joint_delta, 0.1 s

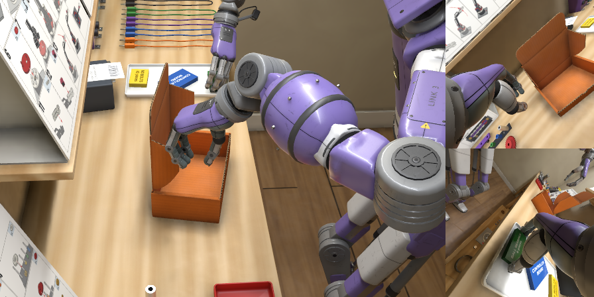R joints 44 70 -52 85 121 -54 -118, 402 -337 19, 30 7 -95, -13 99 3, 80, tips 13 1 125, 21 96 127, 4 95 125, -13 94 122. L joints 67 73 -56 134 50 -65 48, 422 217 202, 2 -1 -100, -97 25 -2, 21, tips 15 -29 125, 21 -64 126, 4 -65 125, -13 -65 121. Torso joints 481. Base. Camera 384 1090 909, 0 -79 -62, -100 -2 4

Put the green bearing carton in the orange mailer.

R502515507519506494512485t502521500i500492501m500492499r500500500 L500501500501500500500501t500499500m500500501r500499500 B500500500
